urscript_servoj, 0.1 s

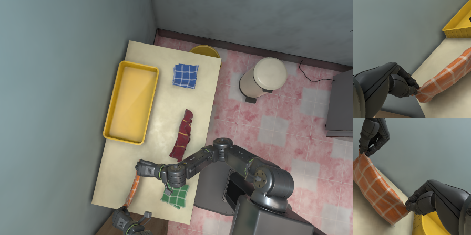R joints 17 13 -26 124 -2 -76 23, 530 -86 110, 40 7 -92, 90 15 40, 0, tips 12 36 105, 18 41 105, 3 40 106, -11 38 102, -23 40 92. L joints 93 40 -105 113 42 -66 84, 550 98 117, 12 -1 -99, -99 9 -12, 0, tips 9 -34 105, 19 -39 104, 3 -44 106, -10 -38 102, -23 -40 92. Torso joints 661. Base. Camera 418 -282 995, 2 -7 -100, -96 -27 0
servoj([0.2966, 0.2215, -0.4537, 2.1683, -0.0354, -1.3311, 0.4020]) # right
rq_move(255) # right
set_thumb([0.012, 0.036, 0.105]) # right
set_index([0.018, 0.041, 0.105]) # right
set_middle([0.003, 0.040, 0.106]) # right
set_ring([-0.011, 0.038, 0.102]) # right
set_little([-0.023, 0.040, 0.092]) # right
servoj([1.6263, 0.6918, -1.8338, 1.9808, 0.7248, -1.1551, 1.4645]) # left
rq_move(255) # left
set_thumb([0.009, -0.034, 0.105]) # left
set_index([0.019, -0.039, 0.104]) # left
set_middle([0.003, -0.044, 0.106]) # left
set_ring([-0.010, -0.038, 0.102]) # left
set_little([-0.023, -0.040, 0.092]) # left
set_torso([0.661])
set_base([0.000, 0.000, 0.0000])

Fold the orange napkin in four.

servoj([0.3461, 0.2561, -0.4126, 2.1610, 0.0819, -1.3292, 0.3528]) # right
rq_move(254) # right
set_thumb([0.016, 0.066, 0.088]) # right
set_index([0.015, 0.022, 0.095]) # right
set_middle([0.004, 0.030, 0.100]) # right
servoj([1.6493, 0.6585, -1.8118, 1.9765, 0.7731, -1.2232, 1.4875]) # left
set_thumb([0.014, -0.052, 0.098]) # left
set_index([0.017, -0.032, 0.101]) # left
set_middle([0.004, -0.038, 0.103]) # left
set_little([-0.023, -0.041, 0.092]) # left
set_base([0.000, 0.000, -0.0001])
